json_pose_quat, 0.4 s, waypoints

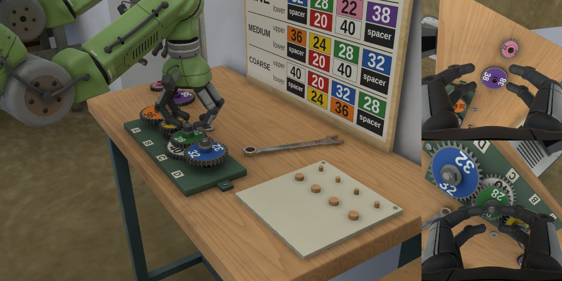R 430 -99 61, 0 0 -100, -67 74 0, 21, tips 19 -19 131, 18 19 131, -18 19 131, -18 -19 131. L 479 240 105, 0 0 -100, 93 36 0, 55, tips 18 35 135, 18 -36 135, -18 -35 135, -18 35 135. Base. Camera 92 -864 466, 39 79 -47, 88 -47 -7
{"right": {"position": [0.430, -0.099, 0.061], "rotation": [0.001, 0.357, -0.934, 0.001], "gripper": 0.021, "thumb": [0.019, -0.019, 0.131], "index": [0.018, 0.019, 0.131], "middle": [-0.018, 0.019, 0.131], "ring": [-0.018, -0.019, 0.131]}, "left": {"position": [0.479, 0.240, 0.105], "rotation": [0.000, -0.564, -0.826, -0.001], "gripper": 0.055, "thumb": [0.018, 0.035, 0.135], "index": [0.018, -0.036, 0.135], "middle": [-0.018, -0.035, 0.135], "ring": [-0.018, 0.035, 0.135]}, "base": [0.000, 0.000, 0.000]}

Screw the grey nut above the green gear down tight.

{"right": {"position": [0.414, -0.094, 0.061], "rotation": [0.002, 0.760, -0.650, 0.001]}, "left": {"position": [0.479, 0.240, 0.106], "index": [0.018, -0.036, 0.136]}}
